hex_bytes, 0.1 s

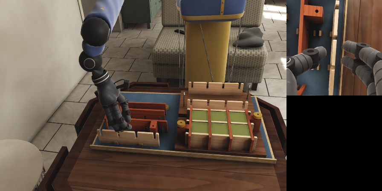R -117 617 733, 33 94 -12, -17 -6 -98, 28, tips 0 -26 176, 15 25 178, -15 25 178. Camera 1493, -5 57 82, 100 8 0

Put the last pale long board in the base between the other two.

7EA80E8067FE802819D11800800800800800800800800800
